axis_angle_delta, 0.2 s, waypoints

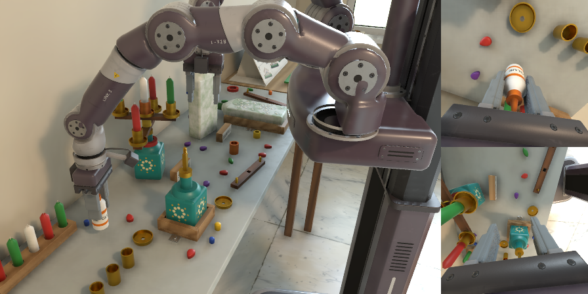R 364 -62 275, 1 1 -100, -100 0 -1, 55. L 570 186 86, 0 0 -100, 0 100 0, 35. Base. Camera 211 874 659, 10 -87 -49, -99 -12 2

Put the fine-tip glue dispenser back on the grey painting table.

right position: 0.1 0.0 -0.1
left position: 0.0 0.0 -0.1; rotation: 0.07 -1.00 0.06 0.2; gripper: 2.7
base: 0.0 0.0 0.0
